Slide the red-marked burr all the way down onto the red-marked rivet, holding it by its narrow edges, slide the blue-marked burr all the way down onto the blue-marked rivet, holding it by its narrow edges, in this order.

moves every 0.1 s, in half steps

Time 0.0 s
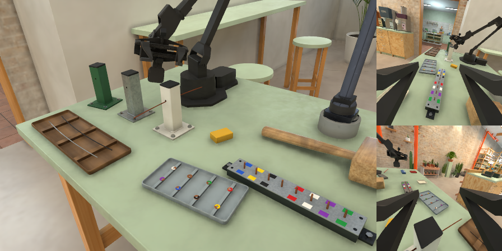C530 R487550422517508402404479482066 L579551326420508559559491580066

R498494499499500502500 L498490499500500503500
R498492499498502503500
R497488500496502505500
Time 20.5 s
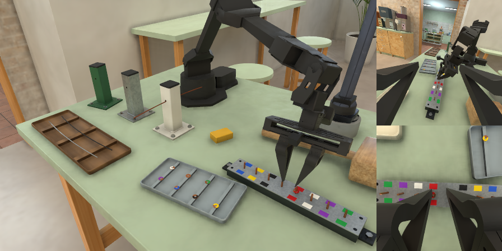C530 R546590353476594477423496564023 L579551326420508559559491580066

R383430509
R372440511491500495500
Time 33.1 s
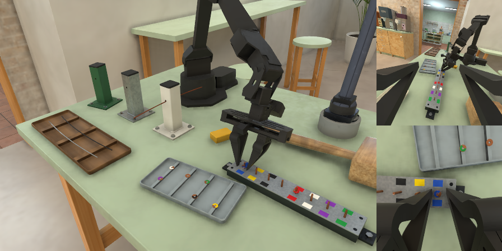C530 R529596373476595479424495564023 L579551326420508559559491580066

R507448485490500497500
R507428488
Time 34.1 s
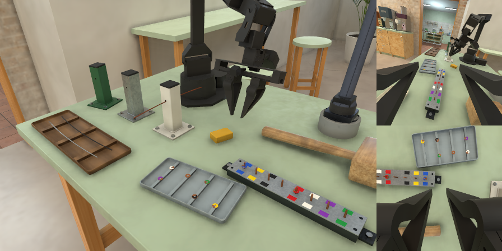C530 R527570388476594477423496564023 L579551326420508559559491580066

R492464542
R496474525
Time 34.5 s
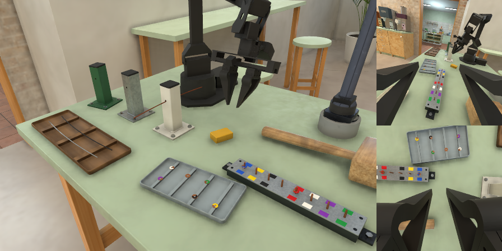C530 R526568393476594478423496564023 L579551326420508560559491580066

hold
hold
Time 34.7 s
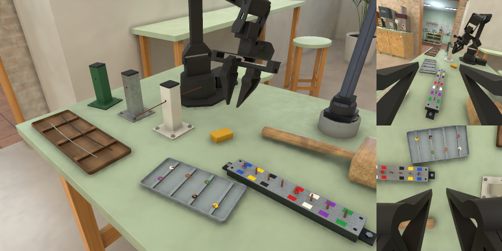C530 R526568393476594478423496564023 L579551326420508560559491580066

hold
hold
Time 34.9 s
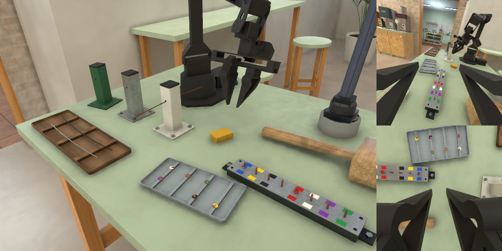C530 R526568393476594478423496564023 L579551326420508560559491580066

hold
hold
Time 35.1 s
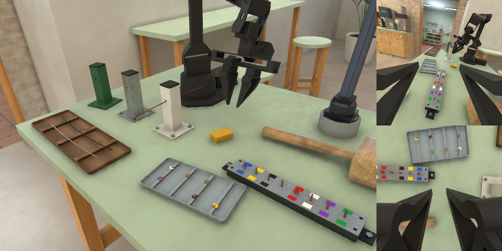C530 R526568393476594478423496564023 L579551326420508560559491580066

hold
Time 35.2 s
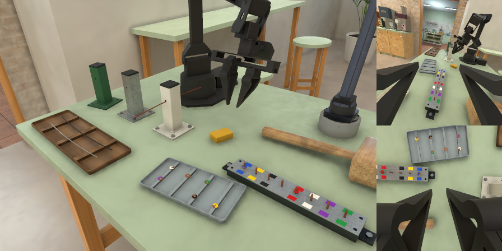C530 R526568393476594478423496564023 L579551326420508560559491580066

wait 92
R501482498
hold
hold
hold
hold
hold
hold
hold
hold
hold
hold
hold
hold
hold
hold
hold
hold
hold
hold
hold
hold
hold
hold
hold
hold
hold
hold
R501482498
done
